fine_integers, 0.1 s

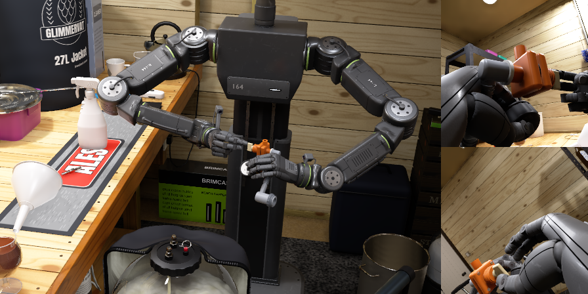R 451 -8 1089, 36 93 2, 89 -35 28, 25, tips 12 21 104, 20 58 105, 5 58 105, -8 34 55, -18 32 50. L 508 28 1051, -5 -94 -32, -50 31 -81, 13, tips 16 -24 104, 16 -51 106, 3 -49 104, -10 -46 101, -23 -47 92. Camera 1878 141 1762, -89 -13 -43, -16 99 3
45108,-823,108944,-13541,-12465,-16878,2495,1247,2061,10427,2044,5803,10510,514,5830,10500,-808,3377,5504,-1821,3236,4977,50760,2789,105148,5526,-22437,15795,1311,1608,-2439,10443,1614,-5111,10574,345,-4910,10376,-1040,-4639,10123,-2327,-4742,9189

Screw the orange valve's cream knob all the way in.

45118,-803,108889,-13668,-12318,-16706,2509,1259,2050,10429,2043,5809,10508,484,5835,10497,-807,3376,5473,-1808,3237,4987,50771,2782,105167,5531,-22449,15782,57,1561,-5935,8645,1674,-2763,9428,343,-5171,10571,-930,-4041,9906,-2323,-4812,9190
